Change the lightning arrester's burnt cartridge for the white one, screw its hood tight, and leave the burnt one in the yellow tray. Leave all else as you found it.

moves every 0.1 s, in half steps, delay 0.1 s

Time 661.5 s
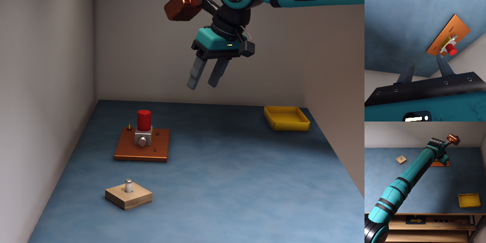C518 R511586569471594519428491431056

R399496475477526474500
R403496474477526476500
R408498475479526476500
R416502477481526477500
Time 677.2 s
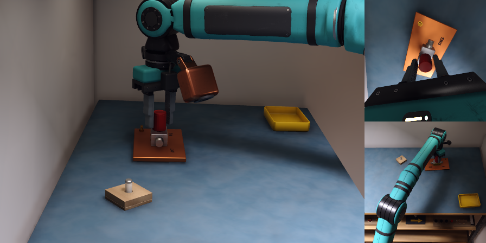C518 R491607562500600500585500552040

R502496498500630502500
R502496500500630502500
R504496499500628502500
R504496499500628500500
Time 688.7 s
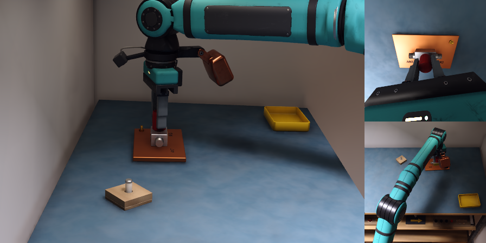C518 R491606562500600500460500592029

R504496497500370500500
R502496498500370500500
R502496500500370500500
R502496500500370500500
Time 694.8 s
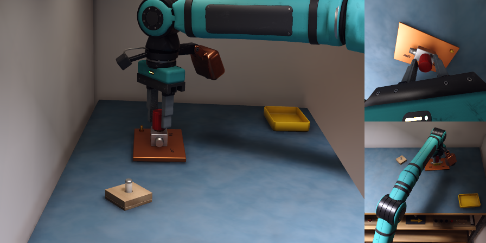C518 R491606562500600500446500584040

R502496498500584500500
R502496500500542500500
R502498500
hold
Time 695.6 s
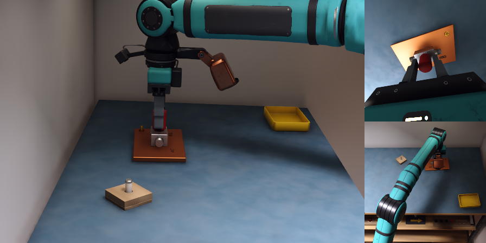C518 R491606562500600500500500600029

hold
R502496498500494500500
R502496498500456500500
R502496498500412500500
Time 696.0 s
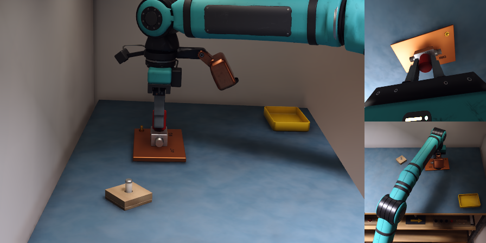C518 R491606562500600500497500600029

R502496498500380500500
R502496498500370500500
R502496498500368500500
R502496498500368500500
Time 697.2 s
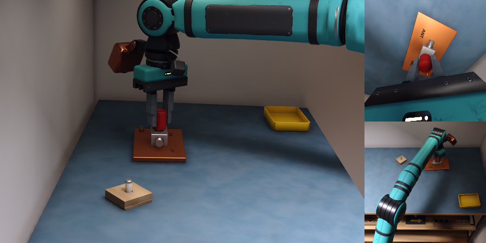C518 R491606562500600500430500429029

R502496500500370500500
R502496498500370500500
R502496498500368500500
R502496498500368500500
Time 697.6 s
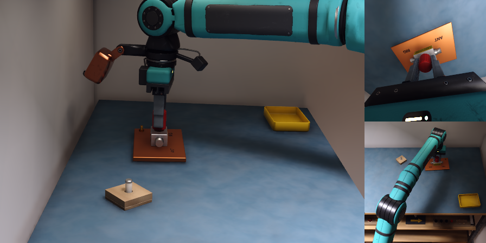C518 R491606562500600500503500400029

R502494498500368500500
R502494498500368500500
R502494498500368500500
R502492498500368500500
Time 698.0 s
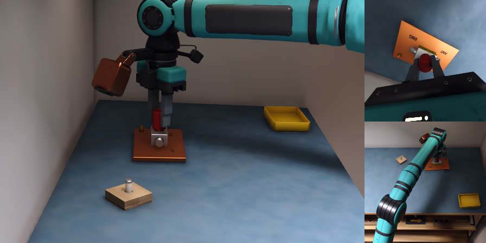C518 R491606562500600500575500434029

R502492498500368500500
R502492498500376500500
R502492500500414500500
R502496500500456500500
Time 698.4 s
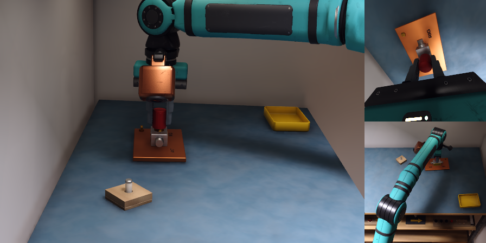C518 R491605562500600500600500506029

hold
hold
R502496498
R502492498500502500500
R502472498500508500500
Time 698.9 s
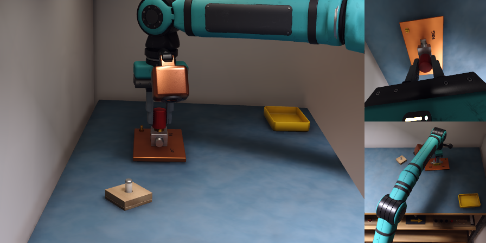C518 R491605562500600500598500517029

R504450497500516500500
R508436498500528500500
R514436499500538500500
R527450501500544500500
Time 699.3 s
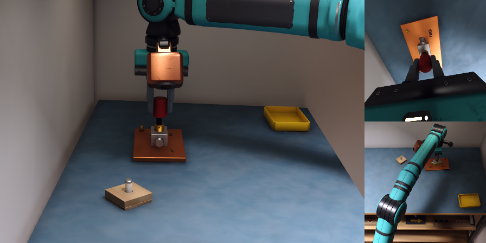C518 R492598562500600500600500506029

R537466503500546500500
R549484503500546502500
R558494505500546502500
R562502504500546500500
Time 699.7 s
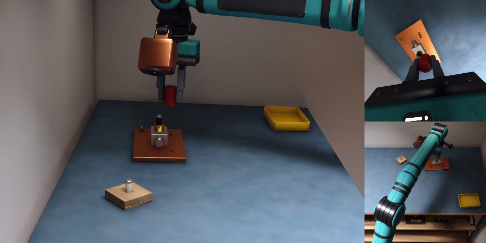C518 R498593563500600500597500478029

R562504504500546500500
R560508503500546500500
R560510503500546500500
R556518504500546500500
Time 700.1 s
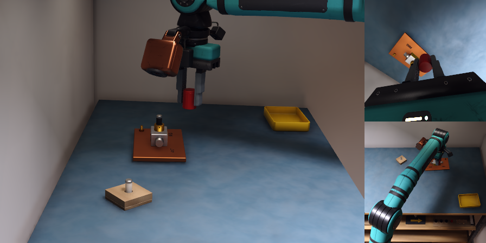C518 R508594564500600500587500451029

R552532504500546500500
R541554502502544500500
R531574500502542500500
R518582499500536500500
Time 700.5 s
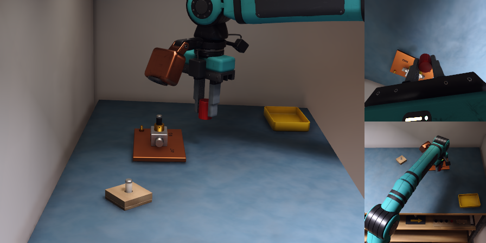C518 R517602565500600500570500429029

R508580498500530500500
R504562499500518500500
R502542498500510500500
R502518498
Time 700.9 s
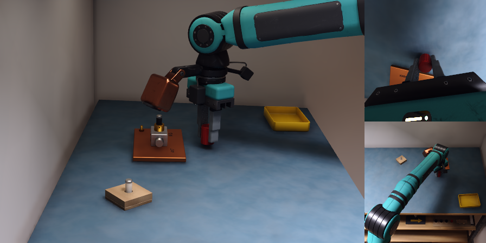C518 R518615565500600500557500418029

hold
hold
hold
R502498500500500502515
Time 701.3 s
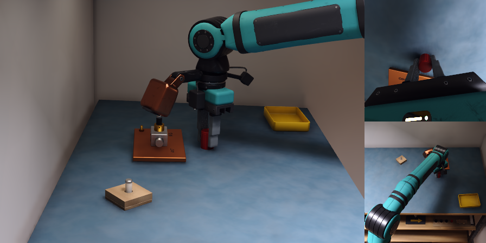C518 R518617565500600500556500417029

hold
hold
hold
R502492498
R502472498502506500500
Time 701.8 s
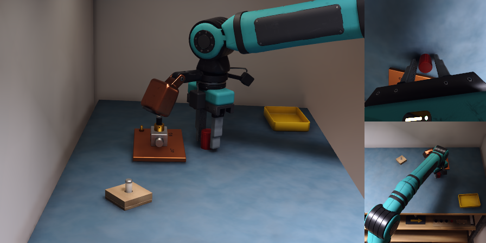C518 R518617565499600500556500417044

R502448498502514502500
R498420498503524506500
R494408499502530510500
R483414497505534515500
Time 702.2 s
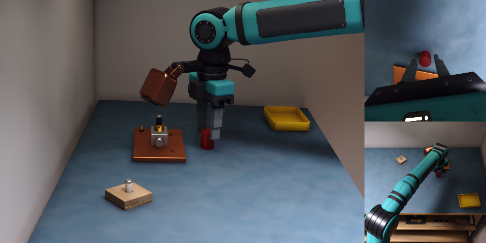C518 R518610565499600501550501413044

R473432497506536519500
R462452495507536525500
R458466496508534529500
R456476494508532531500
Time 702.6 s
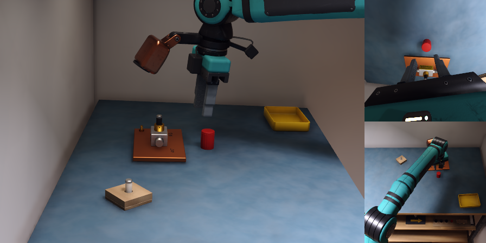C518 R513598565488599505530508405044

R454482495508532531500
R452486495506532533500
R452488495504530534500
R452488495503530536500
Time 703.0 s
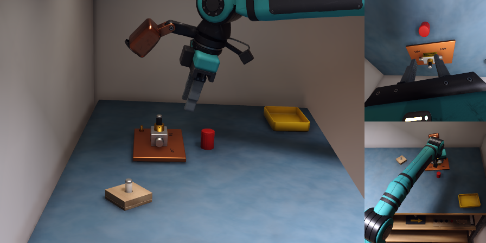C518 R505595564472595513508516402044

R452488495503528536500
R454490495501528536500
R458494494499528535500
R466498494494530532500
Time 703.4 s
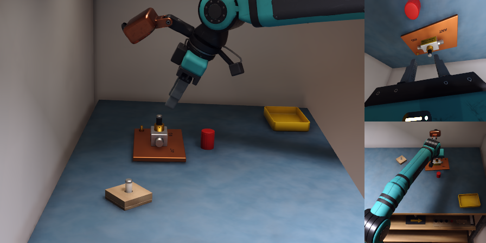C518 R496593563456587520486516402044

R475504497489532529500
R483510497486532525500
R491514498486528521500
R497510496490520514500
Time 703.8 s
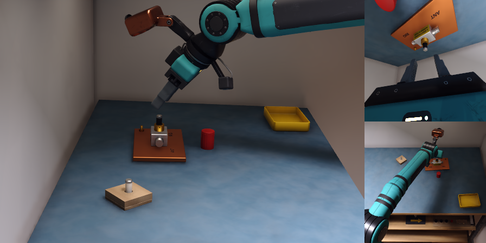C518 R491594563445580525466506406044

hold
R502498498
hold
hold
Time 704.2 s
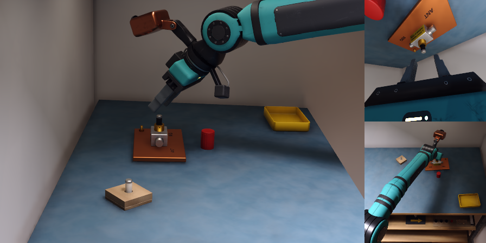C518 R490596563443578527457500410044

R502508500500500500486
R502520500
R502528500
R502528498
R502524498
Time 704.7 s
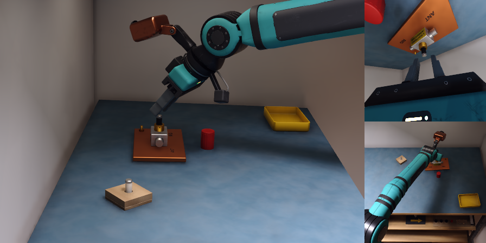C518 R490599563443578527457500410030

R502520498
hold
R502502498
hold
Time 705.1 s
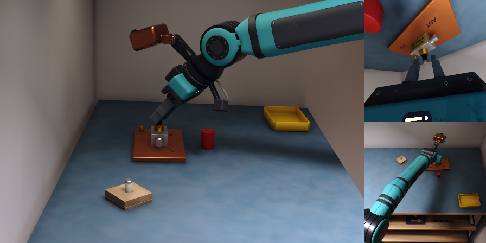C518 R490603563443578527457500410030

hold
R502496500500500500470
hold
hold
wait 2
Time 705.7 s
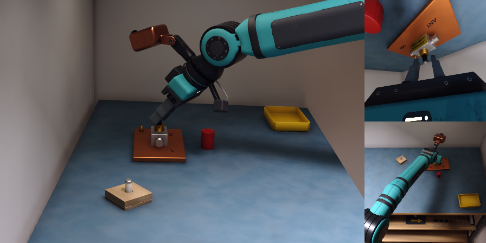C518 R490604563443578527457500410027

hold
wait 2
R502474498
R504452499
R516434507
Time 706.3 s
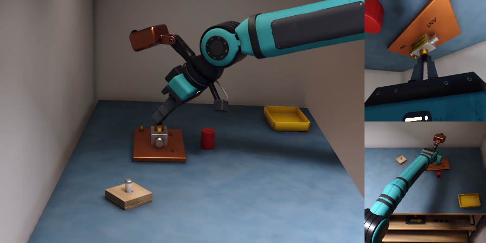C518 R490603563443578527457500410011

R534438518500504500500
R562456537500508500500
R586480553500512498500
R604496565500516498500
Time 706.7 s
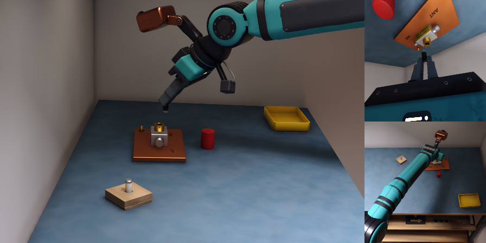C518 R495593566444578528456500410011

R611502568500516498500
R613502570500516498500
R613502570502516498500
R613504570502518498500
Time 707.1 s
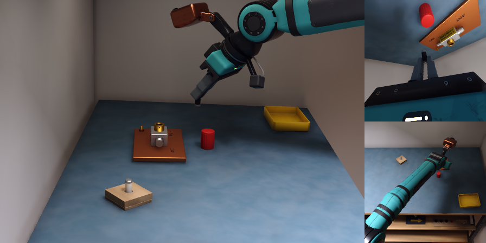C518 R513593578447578532448499415011

R613504570502518498500
R614504572500518500500
R614502572500516500500
R613504570500516500500
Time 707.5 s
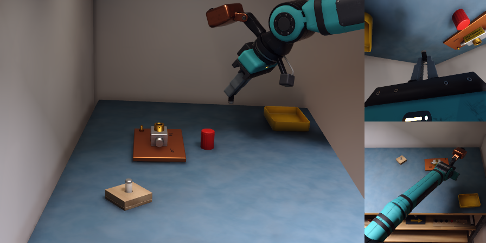C518 R533594591451578538439500421011

R615502569502516500500
R613502570502518500500
R611506568502516500500
R599518560502514500500
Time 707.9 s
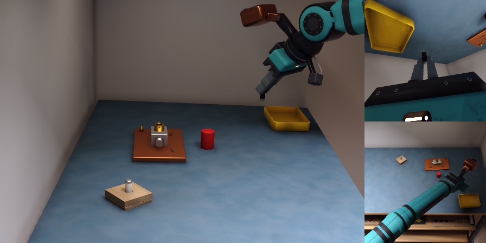C518 R552596603454578542432499427011

R581534550502512500500
R553542533
R527540515
R511526506
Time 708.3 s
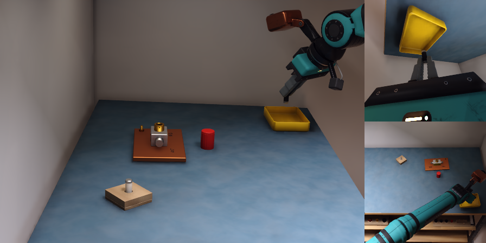C518 R567601613457578546426500432011

R504510499500502500500
hold
R502496498
hold
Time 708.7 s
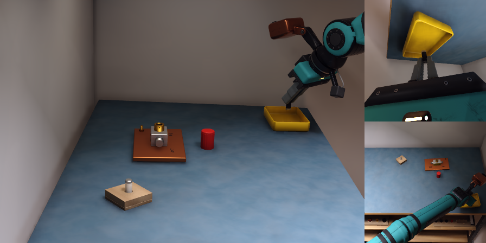C518 R568604614458578547426500433011

R502500500
R502512500
R502524500
R502532498
R502532498
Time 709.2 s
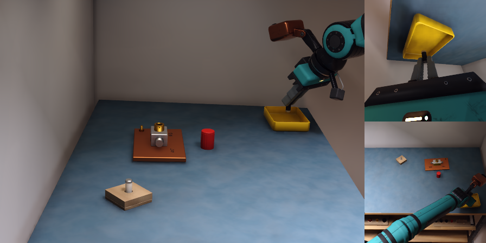C518 R568607614458578547426500433011

R504526497
R504518499
R504510499
hold
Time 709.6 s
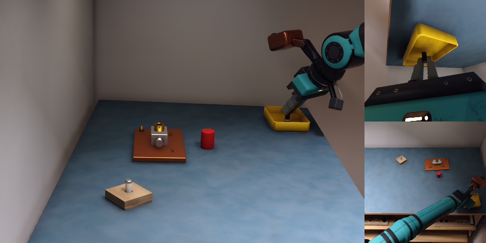C518 R568612614458578547426500433011

R502498498
hold
hold
R502498498500500500525
hold
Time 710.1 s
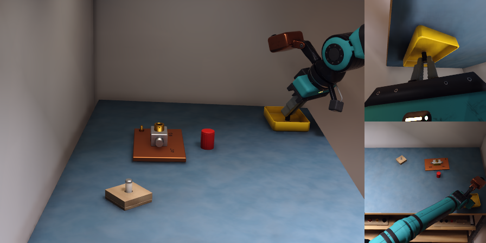C518 R569613614458577547426500433011

hold
hold
R502484500
R502462500
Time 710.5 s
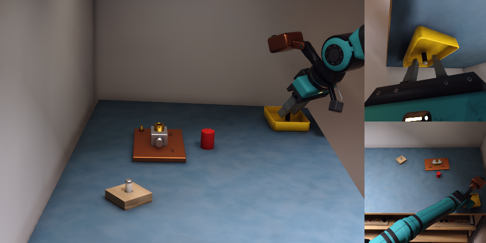C518 R568613614458578547426500433036

R497434494
R493412485500498500500
R477414468500494498500
R460434442498490498500
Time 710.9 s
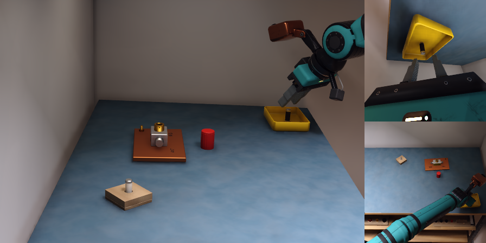C518 R568604613458578547426500433036

R441460418498486498500
R430480401498484498500
R425492394498482498500
R422498393498482498500
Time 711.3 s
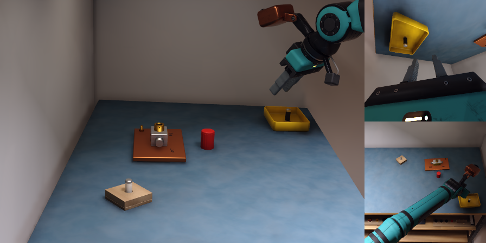C518 R559595601456579543431500428036

R422498391498482498500
R422498389498482498500
R422498389498482500500
R422498391498480500500
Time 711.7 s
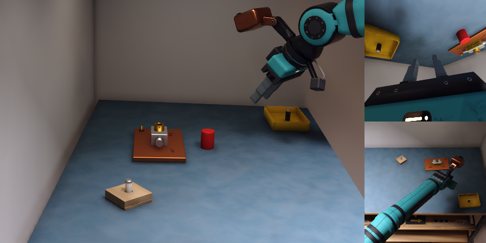C518 R545595582453580537439501421036

R422498391498480500500
R420498391498480500500
R420498389498482500500
R420498389498482502500
